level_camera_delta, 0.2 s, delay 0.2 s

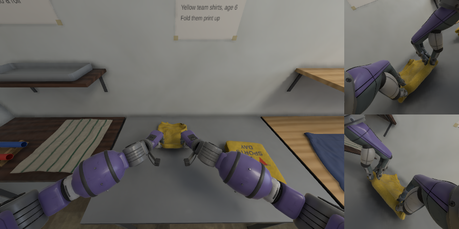R 59 520 376, -13 93 33, -34 -36 87, 1, tips 15 34 125, 21 50 126, 3 50 127, -13 48 122. L -59 521 376, 14 93 33, -33 36 -87, 3, tips 15 -34 125, 22 -52 126, 3 -52 127, -13 -47 122. Base. Head 0 40. Camera 582, 0 64 77, 100 0 0

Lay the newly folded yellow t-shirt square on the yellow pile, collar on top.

R501477503498500500499t505542478i497475487m503485492r500500500 L499477503498500501497t505458478i496526487m502514492r500500500 B500500500
